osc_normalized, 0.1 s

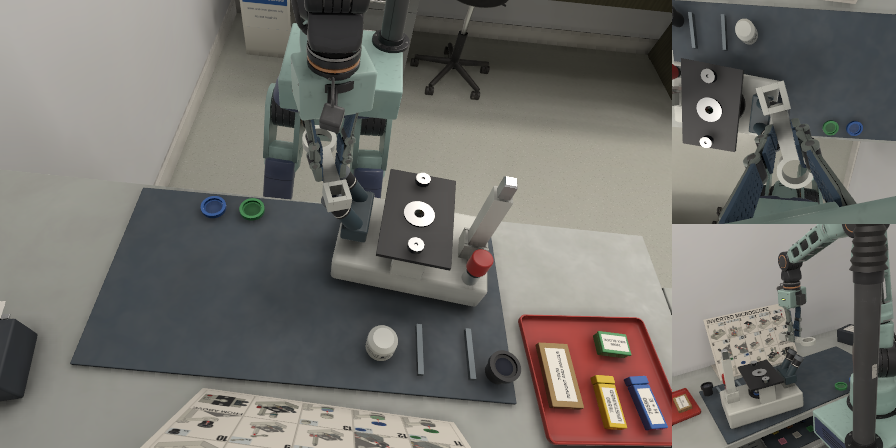R 415 33 266, 1 1 -100, 34 -94 -1, 23. Base. Camera 862 56 767, -56 -1 -83, -9 99 5

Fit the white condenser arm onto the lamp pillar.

[-0.001, 0.148, 0.061, 0.016, -0.008, 0.226, 0.80, 0.000, 0.000, 0.000]
